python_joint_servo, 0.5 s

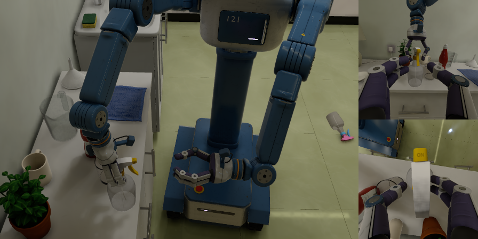R joints 115 15 57 4 -63 -35, 651 -314 149, -7 19 -98, 94 34 0, 46, tips 0 -32 145, 12 31 146, -12 31 146. L joints 95 -15 61 111 -83 -59, 626 -139 187, 11 -99 7, -99 -11 0, 36, tips 0 27 144, 12 -27 146, -12 -27 146. Torso joints 728. Camera 1274 -54 1013, -70 -10 -70, -15 99 2
right.servo_j([2.015, 0.258, 0.997, 0.069, -1.096, -0.611])
right.gripper.move(0.046)
right.move_thumb(0.000, -0.032, 0.145)
right.move_index(0.012, 0.031, 0.146)
right.move_middle(-0.012, 0.031, 0.146)
left.servo_j([1.663, -0.265, 1.059, 1.940, -1.442, -1.023])
left.gripper.move(0.036)
left.move_thumb(0.000, 0.027, 0.144)
left.move_index(0.012, -0.027, 0.146)
left.move_middle(-0.012, -0.027, 0.146)
torso.move(0.728)

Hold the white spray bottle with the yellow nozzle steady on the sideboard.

right.servo_j([1.990, 0.261, 0.967, 0.086, -1.107, -0.626])
right.gripper.move(0.038)
right.move_thumb(0.000, -0.029, 0.146)
right.move_index(0.012, 0.028, 0.147)
right.move_middle(-0.012, 0.028, 0.147)
left.servo_j([1.661, -0.266, 1.056, 1.940, -1.442, -1.022])
left.gripper.move(0.038)
left.move_thumb(0.000, 0.028, 0.145)
left.move_index(0.012, -0.028, 0.147)
left.move_middle(-0.012, -0.028, 0.147)
